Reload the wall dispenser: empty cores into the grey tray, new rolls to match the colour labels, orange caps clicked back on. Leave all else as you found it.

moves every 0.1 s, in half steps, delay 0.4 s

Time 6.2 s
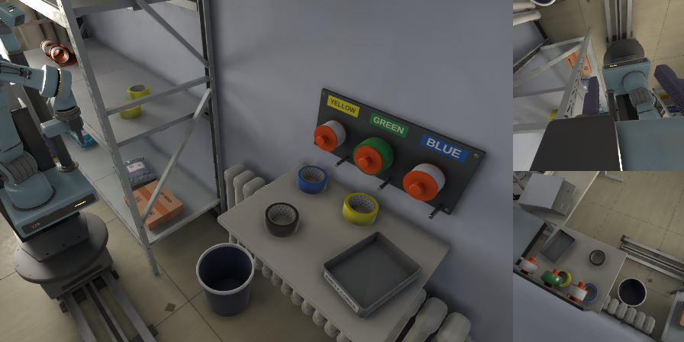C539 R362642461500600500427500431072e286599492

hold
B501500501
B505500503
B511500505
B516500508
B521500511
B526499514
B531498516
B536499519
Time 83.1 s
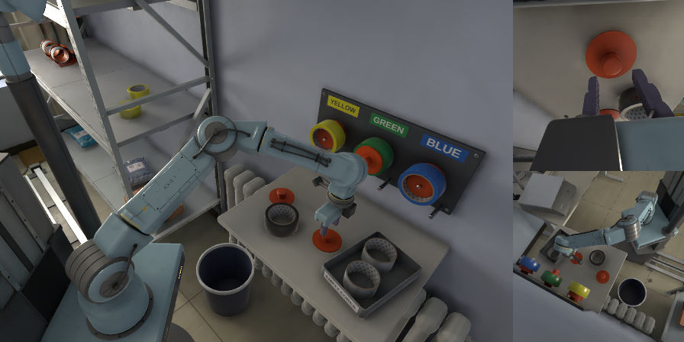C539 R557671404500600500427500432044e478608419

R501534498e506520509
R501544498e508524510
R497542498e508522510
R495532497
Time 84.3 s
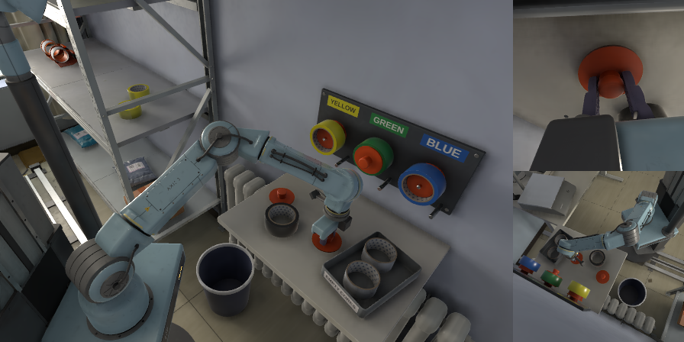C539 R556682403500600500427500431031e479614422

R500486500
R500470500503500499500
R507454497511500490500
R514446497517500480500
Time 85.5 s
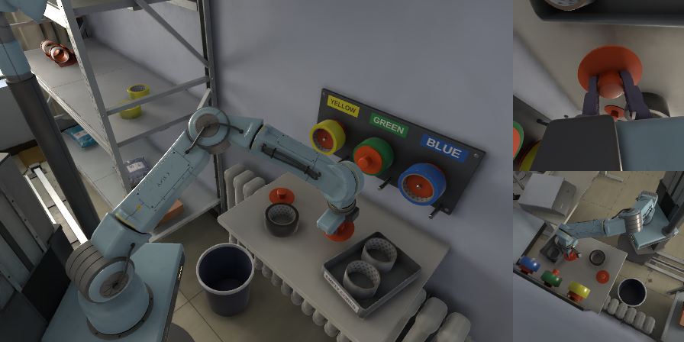C539 R563664401525594524432535435030e474600416

R534458488527500472500
R536458487525500471500e511490471
R536458487525500471500
R536462487527500472500
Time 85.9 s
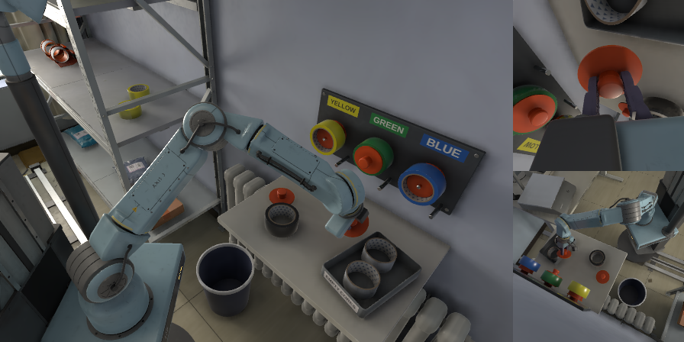C539 R570655398544580541442560445030e474593408

R538460489527502472500
R539460491527502472500
R539462494527500472500
R541464495525500471500
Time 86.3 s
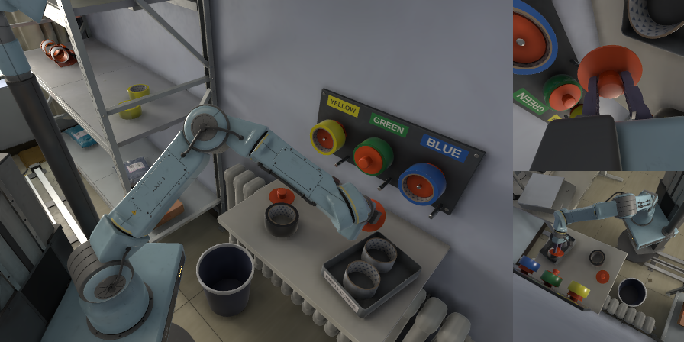C539 R578646395559559556457581459030e476590401

R542466501524500473500
R546466506527500472500
R548472514526500474500
R547480523522500476500
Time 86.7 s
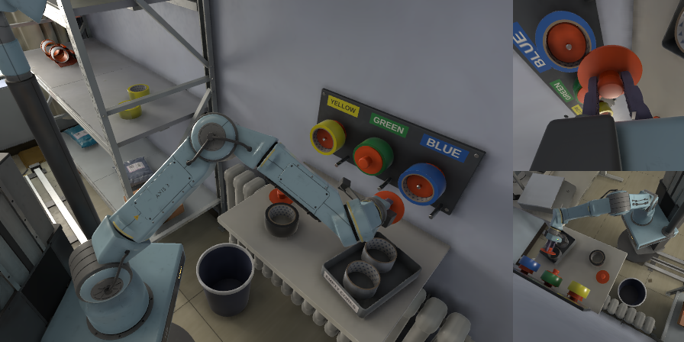C539 R586637393569533565476594477030e481591394

R538488526514502485500
R527496522
R513498513501500498500
hold
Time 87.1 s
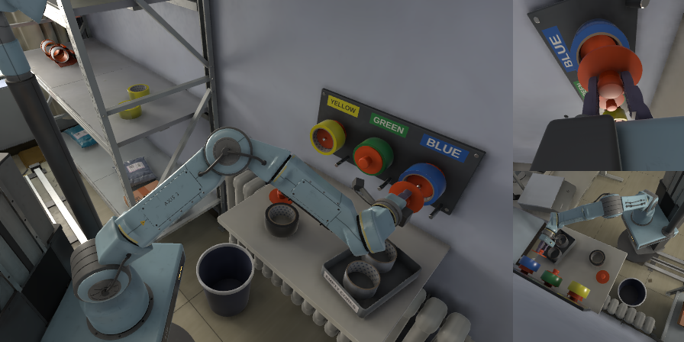C539 R596631396572506569495600496030e488596390

hold
hold
R507500507
R514498511e507514507
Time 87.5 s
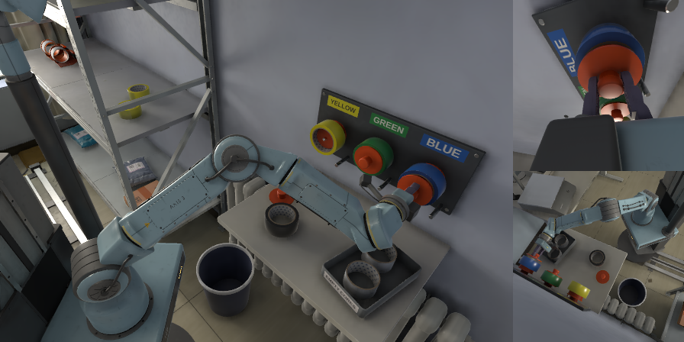C539 R601630399573500569500600500030e491601391

R516500512
R512500510
R512498510
R513500513
R515500514
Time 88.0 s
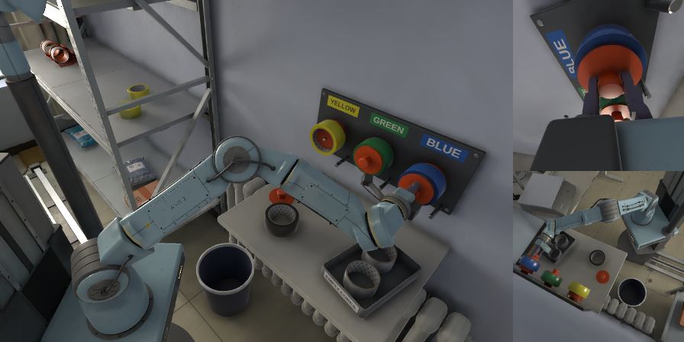C539 R603630401573500569500600500030e492603391

R515498514
R515498514
R519498519
R520498520
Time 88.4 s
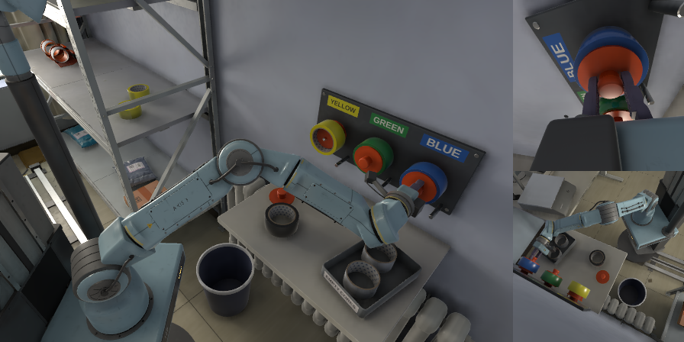C539 R605630403573500569500600500030e494605392

hold
hold
R511498512
R504500505
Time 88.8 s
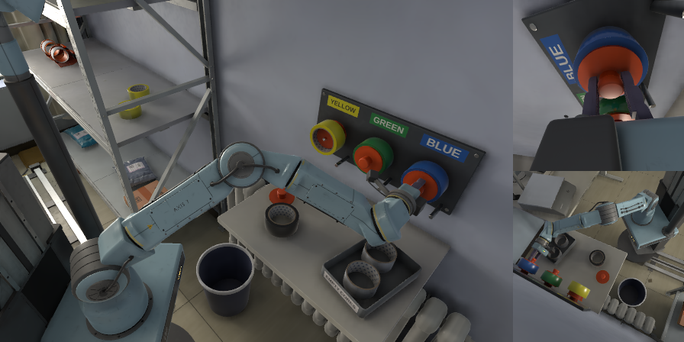C539 R606630404572500569500600500030e494607391

R500500500
R498500499
hold
hold
R498496499500500500513
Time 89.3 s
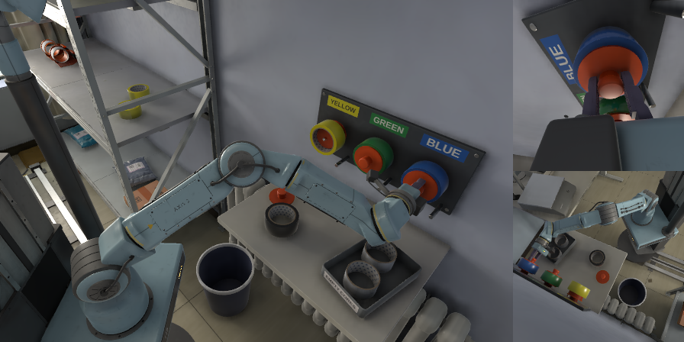C539 R606630404573500569500600500030e494606391

R498492499
hold
hold
hold
hold
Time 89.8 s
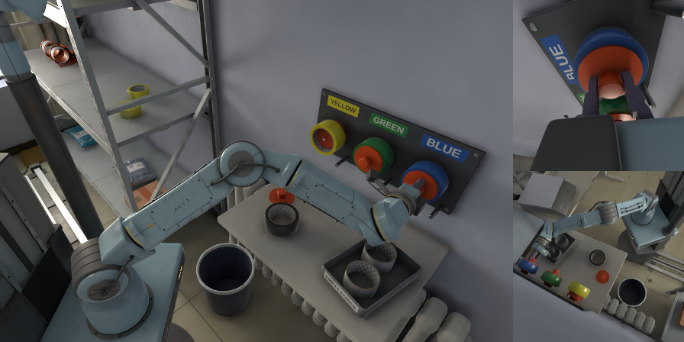C539 R606629404573500569500600500034e494606391

hold
R489500491
R477498481
R457498470496500502500
R440502467494500506500e466458505
R427508485487500513500e453450515
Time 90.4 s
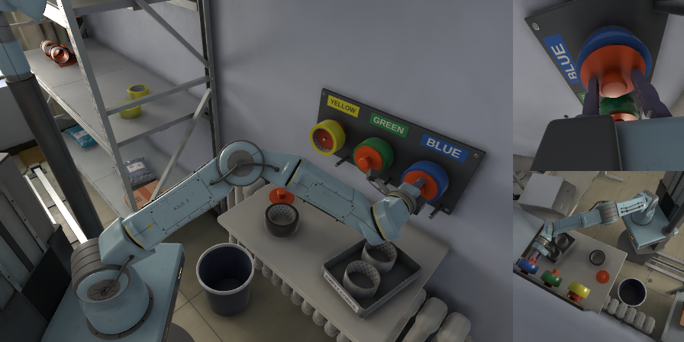C539 R606629404573500569500600500043e494605391

R424520508479498522500e443446523
R425522526476498527500e437448529
R428526535473500528500e436454533
R432526544472500530500e436462533
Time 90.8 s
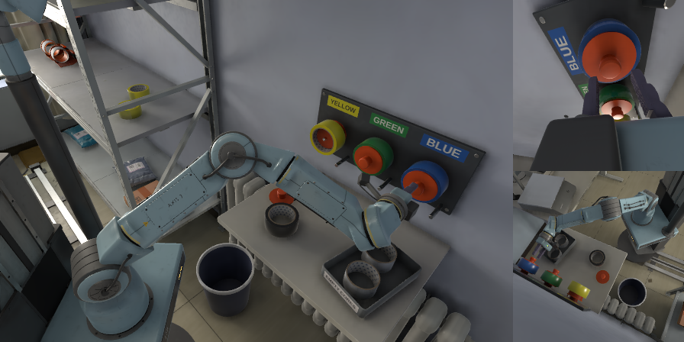C539 R598629398573503568498600498043e489598391

R435526546472498530500e438468534
R438526546475498529500e443476535
R438524549475500529500
R439526551473500528500
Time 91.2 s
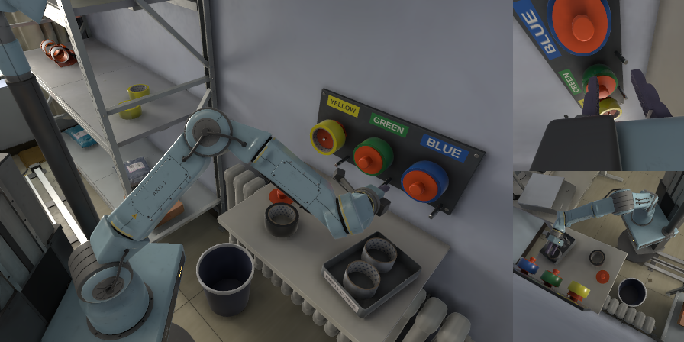C539 R582633402570527566480596482043e476587397

R442526551473500528500
R442526551473500528500
R442526554473500528500e460510548
R445528553476500527500e465520551
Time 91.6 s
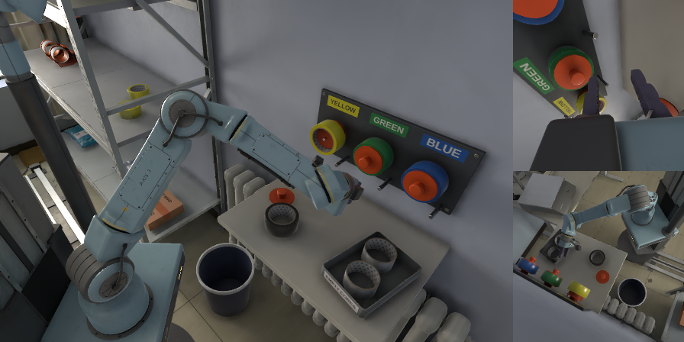C539 R568639412561554558461584463043e463582404

R445530553476498527500e471524550
R446530551475498529500
R447532554473500528500
R448536552473500528500
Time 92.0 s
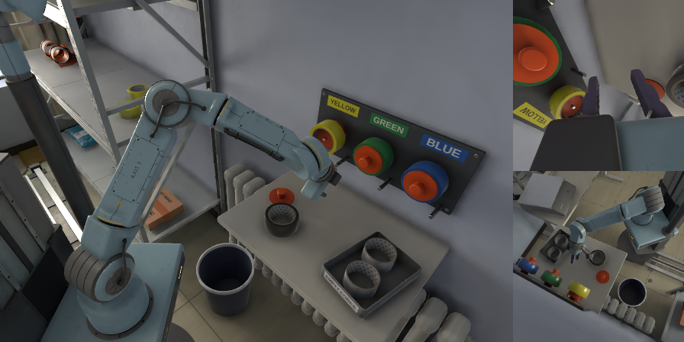C539 R555644423548576545445565448043e453581413

R448538552475500529500
R451542547475500529500
R455546545476498527500
R460556541477498526500
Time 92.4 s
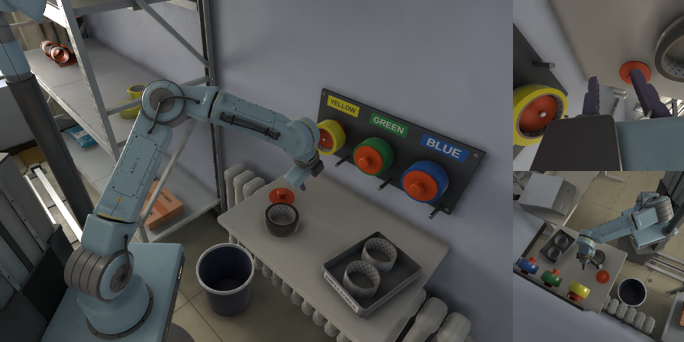C539 R543651434531591528434542438043e447587424

R468562532482500522500e509552534
R481554519489500514500
R491536506
R498518499
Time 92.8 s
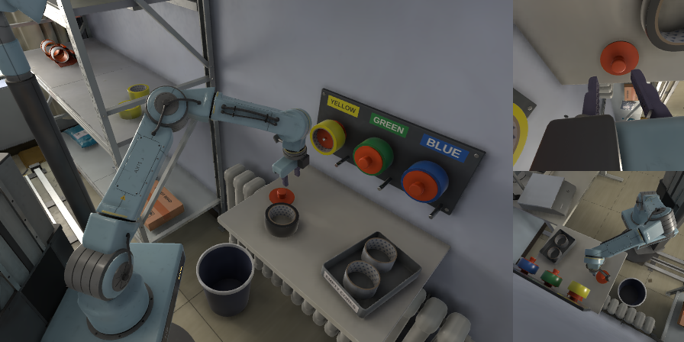C539 R532660445511599510428514432043e446596432

hold
hold
hold
hold
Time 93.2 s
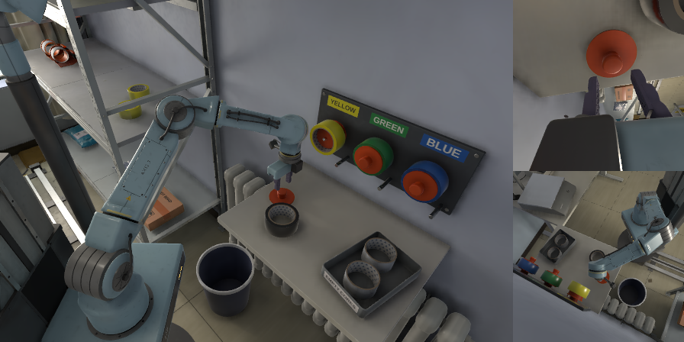C539 R527671449500600500427500431043e448604437

R501516498
R501532498
R498544499
R497542498498500499500
R497530498
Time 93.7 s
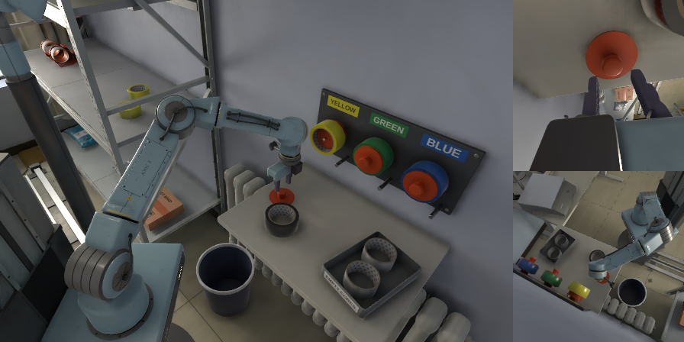C539 R528672449500600501427500431043e448604438

R498516496500500500460
R496508495500500500460
R495502497500500500460
R497500498
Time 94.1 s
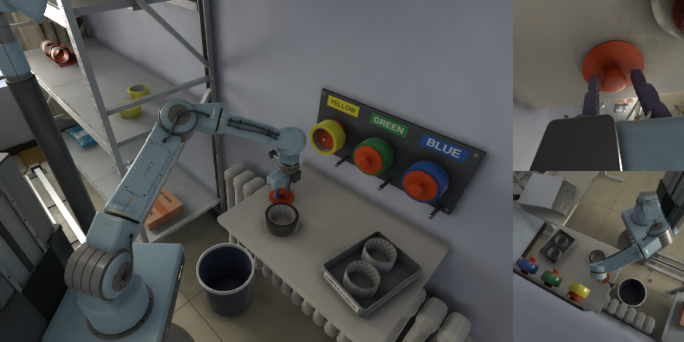C539 R527681449500600500427500431043e449608440

hold
hold
hold
R500486500
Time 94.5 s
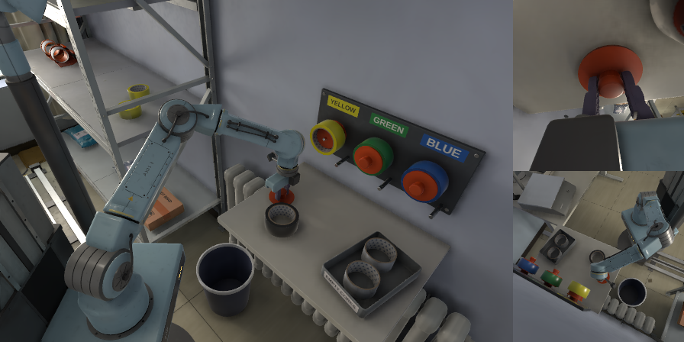C539 R526682448500600500427500431031e448608440

R500470500501500498500
R502458501509500489500
R506454502519500481500e467464489
R507454500525500476500
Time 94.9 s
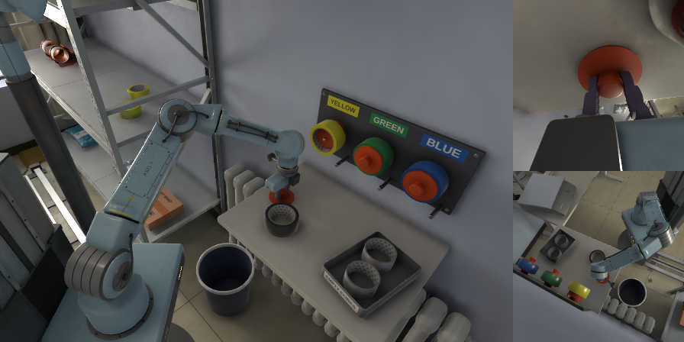C539 R526682448500600500427500431030e448608440

R508456498525500471500
R507458497525502471500
R508458498527502472500
R509458496526500474500
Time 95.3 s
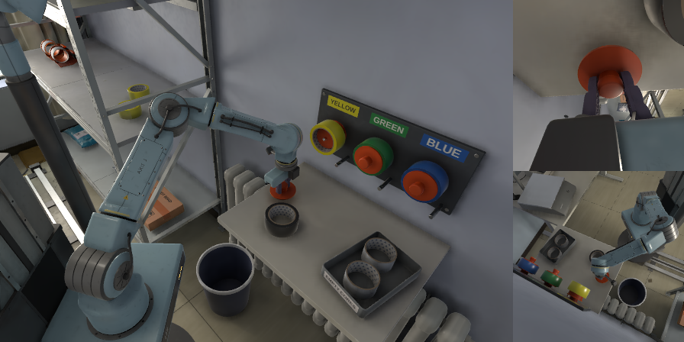C539 R527673448510599510428514432030e444602438

R510458495524500473500
R510458495525500471500
R512458496525500471500e483466470
R514456497527502472500e486472474
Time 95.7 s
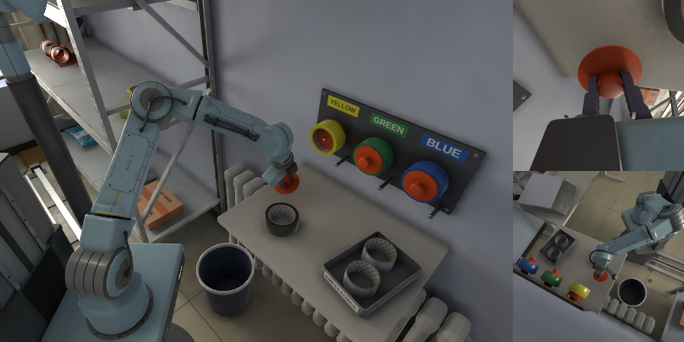C539 R529664448530591529434542438030e437592433

R514456497526502474500e491476477
R515456498526500474500e494484484
R516458501525500471500
R518458502525500471500
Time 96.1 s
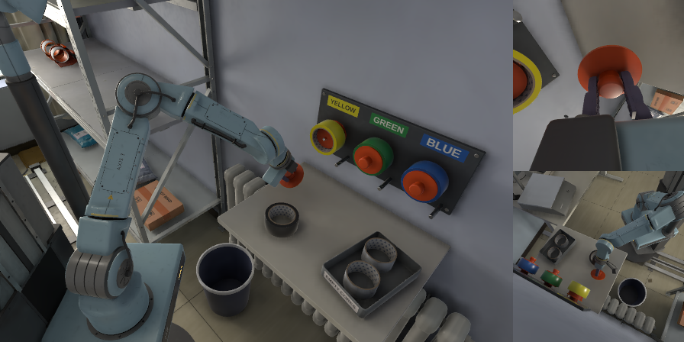C539 R532654447548575545445566448030e432584426

R519456503527500472500
R524456503527500472500
R525458506525500471500
R525462509525502471500
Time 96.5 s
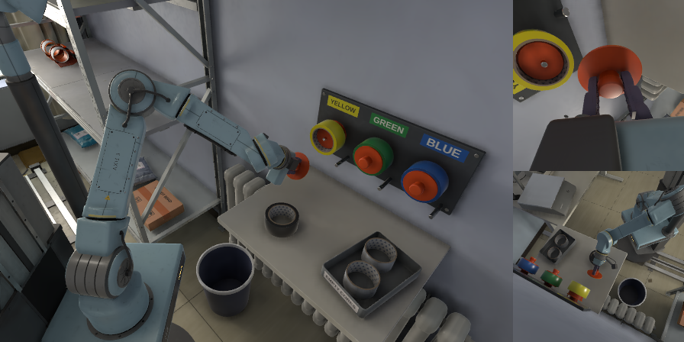C539 R535645447561554558461584463030e431580423

R527466513527502472500
R533470519527500472500
R535476522523500474500
R532486525514500485500
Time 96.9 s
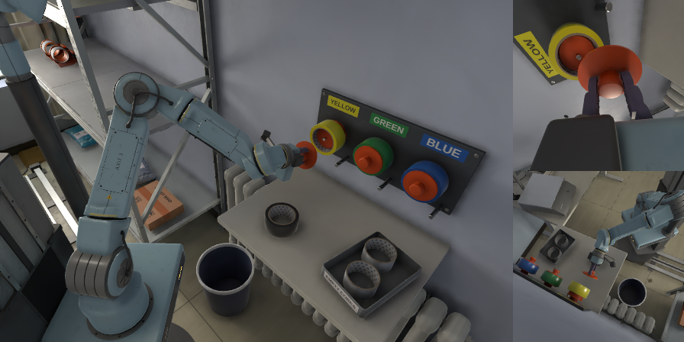C539 R540635448570528566480596481030e432583425

R524496522506500494500
R513500513
hold
hold
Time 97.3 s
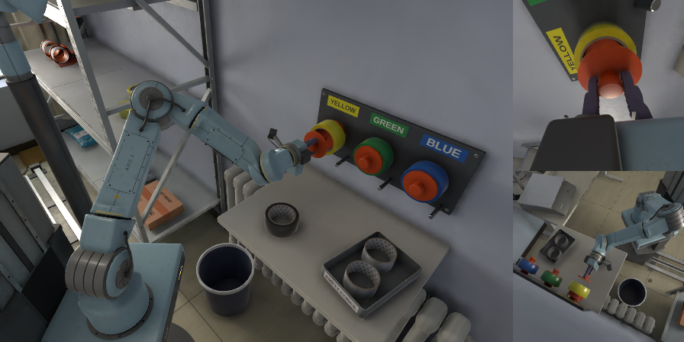C539 R547630452573502568499600499030e437591432

R500500500
hold
R505498503
R512498507
